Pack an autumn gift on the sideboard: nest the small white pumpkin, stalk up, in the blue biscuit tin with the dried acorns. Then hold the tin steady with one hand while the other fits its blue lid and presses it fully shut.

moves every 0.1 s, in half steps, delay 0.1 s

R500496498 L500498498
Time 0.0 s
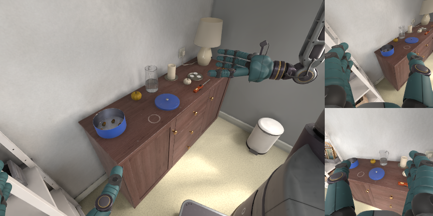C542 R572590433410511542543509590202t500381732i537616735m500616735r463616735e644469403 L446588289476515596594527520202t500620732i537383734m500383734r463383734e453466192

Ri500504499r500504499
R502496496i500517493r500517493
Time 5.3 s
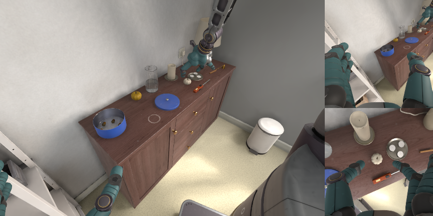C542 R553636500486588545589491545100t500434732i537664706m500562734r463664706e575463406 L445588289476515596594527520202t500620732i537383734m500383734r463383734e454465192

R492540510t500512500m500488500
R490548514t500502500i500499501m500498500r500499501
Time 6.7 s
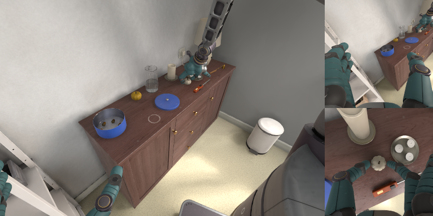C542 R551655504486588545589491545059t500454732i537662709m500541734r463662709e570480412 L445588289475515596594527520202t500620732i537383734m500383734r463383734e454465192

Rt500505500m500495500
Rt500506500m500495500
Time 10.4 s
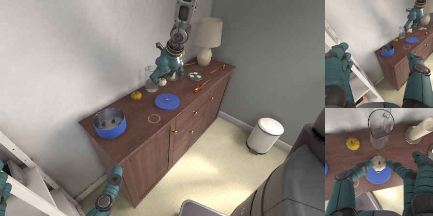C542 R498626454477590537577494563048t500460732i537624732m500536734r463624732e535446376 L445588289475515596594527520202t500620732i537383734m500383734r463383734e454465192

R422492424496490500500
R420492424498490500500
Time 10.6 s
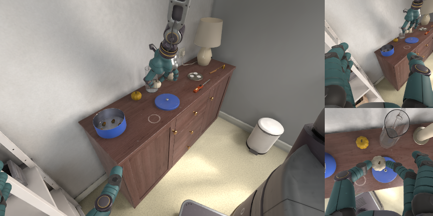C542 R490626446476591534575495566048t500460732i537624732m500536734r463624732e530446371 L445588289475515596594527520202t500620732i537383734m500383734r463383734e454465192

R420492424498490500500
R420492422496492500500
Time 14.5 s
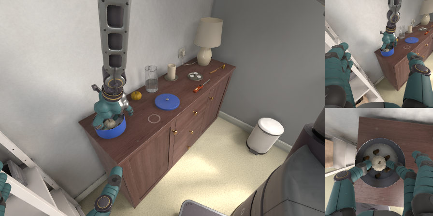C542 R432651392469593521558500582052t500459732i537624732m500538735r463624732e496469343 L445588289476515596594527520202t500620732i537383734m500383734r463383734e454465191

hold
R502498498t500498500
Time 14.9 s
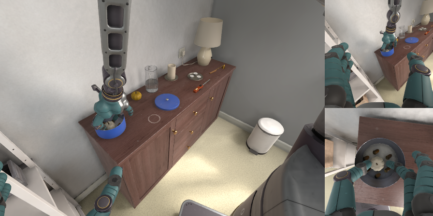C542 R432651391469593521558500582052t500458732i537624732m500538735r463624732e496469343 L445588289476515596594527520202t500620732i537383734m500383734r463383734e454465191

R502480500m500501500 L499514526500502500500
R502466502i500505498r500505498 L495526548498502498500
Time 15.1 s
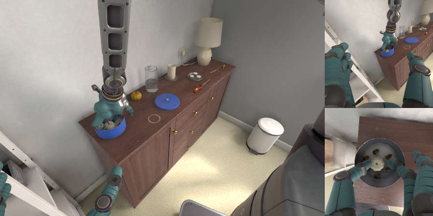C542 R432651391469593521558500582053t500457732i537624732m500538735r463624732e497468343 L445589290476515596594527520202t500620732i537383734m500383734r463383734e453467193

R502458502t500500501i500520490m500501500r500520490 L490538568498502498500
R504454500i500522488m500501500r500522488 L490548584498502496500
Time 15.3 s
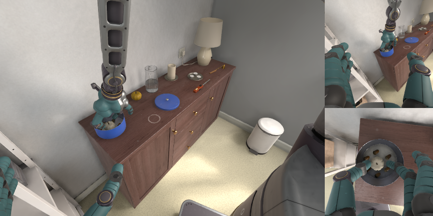C542 R432647392469593522557500582054t500457732i537628731m500539735r463628731e498465343 L444593296477516596595526518202t500620732i537383734m500383734r463383734e450471197

R502454500t500501500i500522487r500522487 L489552590496504496500e478550569
R506452502i500520485r500520485 L489552590e480544571
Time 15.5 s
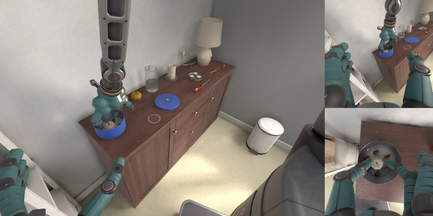C542 R432642391469593522557500582054t500457732i537644722m500539735r463644722e500461343 L443599305479516596596524517202t500620732i537383734m500383734r463383734e448477204

R514450508498498496500i500515488r500515488 L488552590494502498500e486544574
R533446519496496494500i500510492r500510492 L488552590494502496500
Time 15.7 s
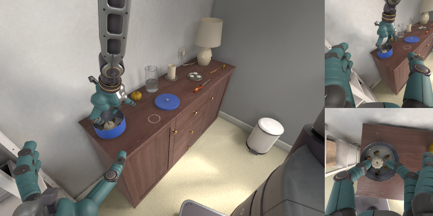C542 R433637392470593522557500582054t500458732i537656713m500540735r463656713e504456345 L441605315481517597596524515202t500620732i537383734m500383734r463383734e446482211

R563450534492496492500i500505496r500505496e587462604 L489554592494502496500
R587460544492494490500i500502498r500502498e597468617 L489552592494500496500
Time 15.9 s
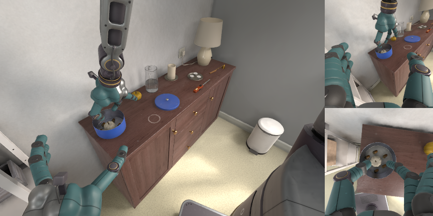C542 R437632394472594521556499583054t500458732i537663708m500540735r463663708e511451352 L440611324483518597597522513202t500620732i537383734m500383734r463383734e445488218

R601478549490494490500e601484623 L489552590494500496500
R605492551490494488500e597498615 L488552590494500498500
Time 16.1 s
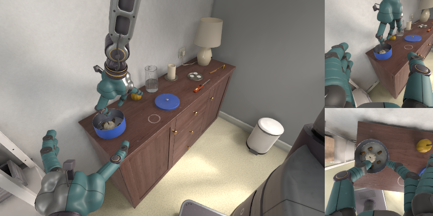C542 R446629398475595518554498584054t500458732i537663707m500540735r463663707e520448362 L439616334484519597597521512202t500620732i537383734m500383734r463383734e444493224

R605500553490494488500 L486554588494502498500
R603502555492494490500 L486554588494502496500
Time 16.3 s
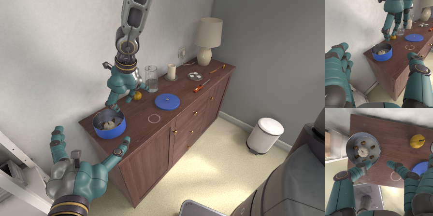C542 R457628404478596515552498585054t500458732i537664707m500540735r463664707e529447372 L437623343486520597598520510202t500620732i537383734m500383734r463383734e444499231

R602502561492494490500 L486554586494502496500
R598502567492496490500 L488556584494502496500
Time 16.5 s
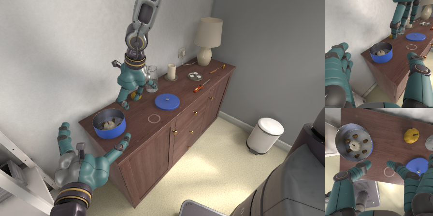C542 R467629410481597513550498586054t500458732i537664707m500540735r463664707e539447380 L436629353489521597598518508202t500620732i537383735m500383735r463383735e445505236

R594500573492496490500e592530581 L490560582494500498500e514560566
R588502576492496490500e584534572 L490564576494498498500e518564565
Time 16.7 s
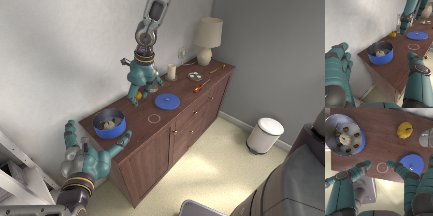C542 R477629417484598511549498587054t500458732i537664707m500540735r463664707e548449388 L434635362491523597599516505202t500620732i537383735m500383735r463383735e446512243

R584500580492496490500e576536564 L492566570494498500500e520568559
R582502582492496488500e568540558 L493556554496498500500e519562545
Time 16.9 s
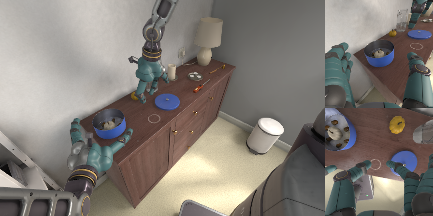C542 R486630425488599508547499588054t500458732i537664707m500540735r463664707e557452394 L433643371492524597599515505202t500620732i537383734m500383735r463383735e448519249

R580506580492494488500e559546552 L497542538496498500500
R578516576492494488500e545552547 L497524520
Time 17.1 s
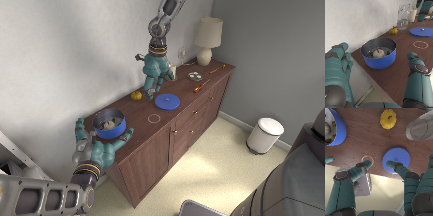C542 R494630434492600505545499589054t500458732i537664707m500540735r463664707e563455399 L433649376493524597599515504202t500620732i537383734m500383734r463383735e450525252

R574528570494496490500e531556541 L498508506
R560536556496496492500
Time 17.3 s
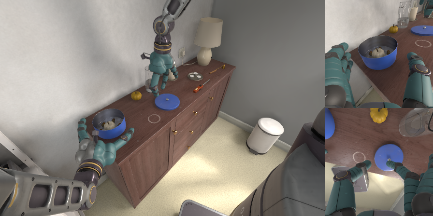C542 R502632442496600501543500590054t500458732i537664707m500540735r463664707e568461404 L433651378492525597599515504202t500620732i537383734m500383735r463383735e450526253

R543534535500498494500
R524522517502498496500
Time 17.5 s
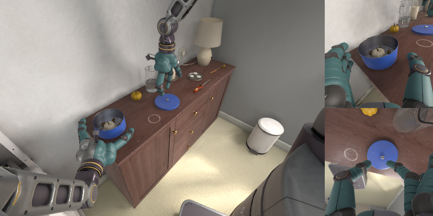C542 R508637448499600499541501591054t500458732i537664707m500540735r463664707e570465406 L432651378492525596599515505202t500620732i537383734m500383734r463383735e450526253

R510508504
hold
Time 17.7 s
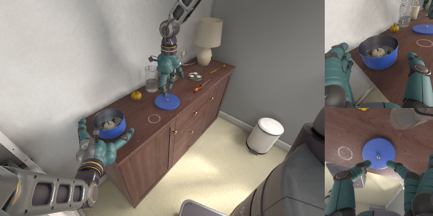C542 R510640449500600499541501591054t500458732i537664707m500540735r463664707e570467407 L432651378491526596599515505202t500620732i537383734m500383735r463383735e450525253

hold
L502496498
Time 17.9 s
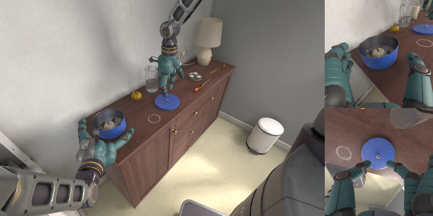C542 R510639449500600500541500591054t500458732i537664707m500540735r463664707e570466407 L432651378491526596599515505202t500620732i537383734m500383734r463383735e450525253

hold
hold
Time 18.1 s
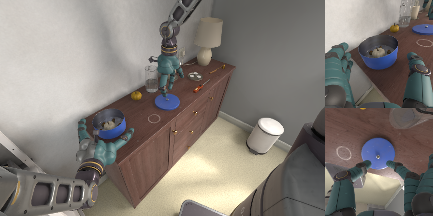C542 R510639449500600500541500591054t500458732i537664707m500540735r463664707e569466407 L433651378491526596599515505202t500620732i537383734m500383734r463383735e450525253

R500496496 L502492496
hold
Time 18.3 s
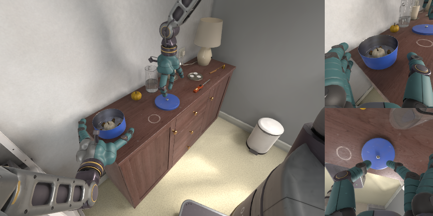C542 R510639449500600500541500591054t500458732i537664707m500540735r463664707e569466407 L433651378491526596599515505202t500620732i537383734m500383734r463383735e450525253

hold
R502496496
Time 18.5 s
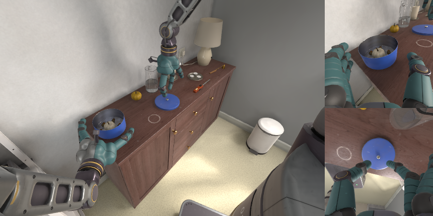C542 R510639449500600500541500591054t500458732i537664707m500540735r463664707e569466407 L433651378491526596599515505202t500620732i537383734m500383735r463383735e450525253

hold
hold
Rt500492503i500496504m500508502r500496504
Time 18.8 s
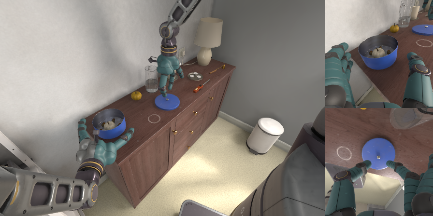C542 R510639449500600500541500591054t500458732i537664707m500540735r463664707e569466406 L433651378491526596599515505202t500620732i537383734m500383734r463383735e450525253

Rt500474507i500483514m500526505r500483514
Rt500443505i500470521m500556504r500470521
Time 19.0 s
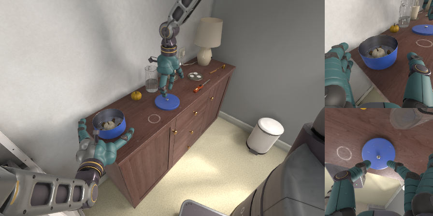C542 R510639449500600500541500591072t500449735i537658712m500550738r463658712e569466406 L433651378491526596599515505202t500620732i537383735m500383735r463383735e450525253

Rt500435498i500462522m500559500r500462522
Rt500451494i500471514m500542495r500471514
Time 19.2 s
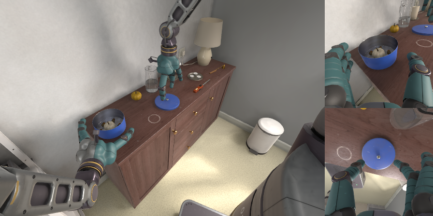C542 R510639449500600500541500591155t500409739i537634728m500592740r463634728e569466407 L433651378491526596599515505202t500620732i537383734m500383735r463383735e450525253

Ri500482507m500525494r500482507
Rt500489497
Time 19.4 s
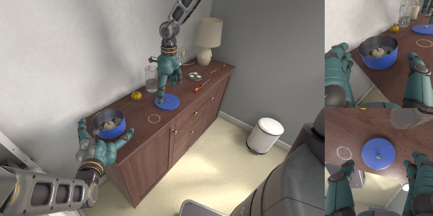C542 R510639449500600500541500591195t500387734i537620734m500610736r463620734e569466407 L433651378491526596599515505202t500620732i537383734m500383735r463383735e450525253

Rt500492497
Rt500494498
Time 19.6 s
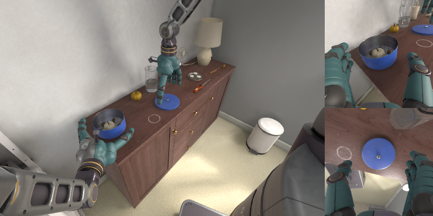C542 R510639449500600500541500591202t500383733i537617734m500616735r463617734e569466407 L433651378491526596599515505202t500620732i537383734m500383735r463383735e450525253

Rt500497499
Li500495498r500495498
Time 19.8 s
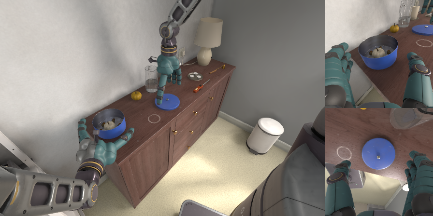C542 R510639449500600500541500591202t500380732i537617734m500616735r463617734e569466407 L433651378491526596599515505202t500620732i537383734m500383734r463383734e450525253

Li500481492r500481492
Li500471486r500471486
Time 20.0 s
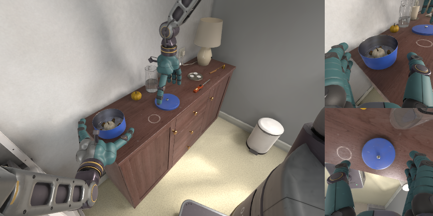C542 R510639449500600500541500591202t500380732i537617734m500616735r463617734e569466407 L433651378491526596599515505202t500620732i537376732m500383735r463376732e450525253

Li500469482r500469482
Li500479486r500479486
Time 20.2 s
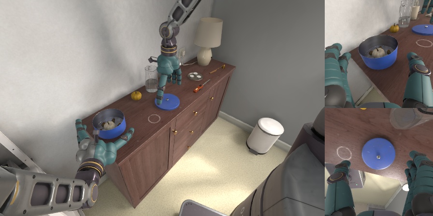C542 R510639449500600500541500591202t500380732i537617734m500616735r463617734e569466407 L433651378491526596599515505202t500620732i537355721m500383735r463355721e450525253

Li500481486r500481486
hold
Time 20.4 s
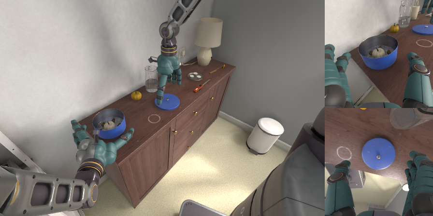C542 R510639449500600500541500591202t500380732i537617734m500616735r463617734e569466407 L433651378491526596599515505202t500620732i537343712m500383735r463343712e450525253

Li500493494r500493494
Rt500502500i500498500m500499500r500498500 Lt500498500m500502500
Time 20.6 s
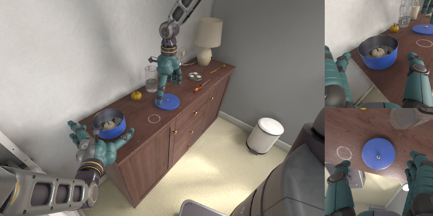C542 R510639449500600500541500591202t500380732i537617734m500616735r463617734e569466407 L433651378491526596599515505202t500619732i537338709m500383735r463338709e450525253

R500510498t500508500i500492500m500493500r500492500 L500498504t500492500m500507500
R500528498t500512500i500488500m500488500r500488500 L500500512t500488500m500512500
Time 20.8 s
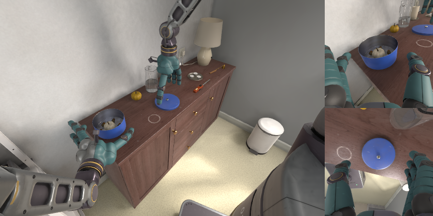C542 R510640449500600500541500591202t500383732i537613735m500614735r463613735e569467407 L433651378491526596599515505201t500616732i537339709m500387735r463339709e450525253

R502546496t500511500i500488500m500489500r500488500 L499504522t500489500m500511500
R502552498t500509500i500489500m500489500r500489500 L499506528t500492500m500511500
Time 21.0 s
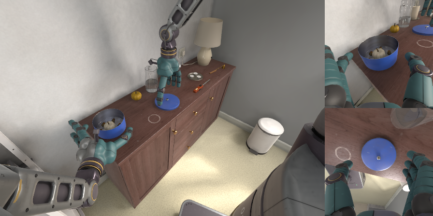C542 R510645449500600500541500591185t500392732i537604735m500605735r463604735e568471408 L432652381492526596599515505184t500608732i537339709m500395735r463339709e451526254

R502548496t500507500i500495500m500496500r500495500 L497506528t500494500m500504500
R500540496t500506500i500496500m500496500r500496500e482538507 L495506526500500500500t500494500m500504500
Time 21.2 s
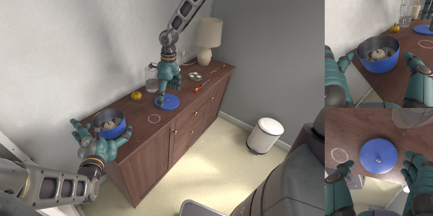C542 R510651449501600499541500591175t500396733i537599735m500599735r463599735e567475410 L432653384492526596599515504175t500604733i537339709m500400735r463339709e452528256

R500528498t500496500i500499500m500500499r500499500e482530505 L497504520t500504500i500497497r500497497
R500522496t500499500i500496500m500497500r500496500e486528506 L498502514t500502500i500500499m500508501r500500499
